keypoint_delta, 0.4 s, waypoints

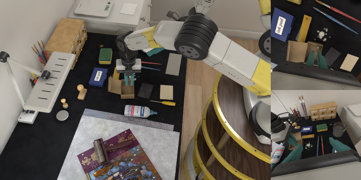R 63 839 914, -79 62 -2, -2 0 100, 110. L -35 941 758, 0 100 0, 100 0 3, 14. Camera 993, 0 80 60, 100 1 0

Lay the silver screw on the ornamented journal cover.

R500500500500501500500500500 L502530500
